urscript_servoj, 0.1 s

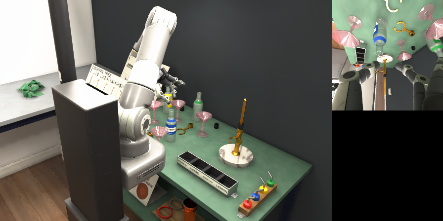R joints -21 41 35 95 -86 99 29, 530 267 244, 25 -56 -79, 94 32 6, 43, tips 0 -34 176, 30 125 157, 0 32 178, -30 123 159. Torso joints 832. Base. Camera -441 -671 879, 63 62 -47, 72 -70 3
servoj([-0.3659, 0.7170, 0.6171, 1.6511, -1.4931, 1.7320, 0.5131])
rq_move(184)
set_thumb([0.000, -0.034, 0.176])
set_index([0.030, 0.125, 0.157])
set_middle([0.000, 0.032, 0.178])
set_ring([-0.030, 0.123, 0.159])
set_torso([0.832])
set_base([0.000, 0.000, 0.0000])

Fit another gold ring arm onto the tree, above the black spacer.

servoj([-0.4283, 0.7229, 0.6469, 1.7423, -1.5372, 1.6507, 0.5700])
set_ring([-0.030, 0.125, 0.156])
set_base([0.000, 0.000, 0.0003])
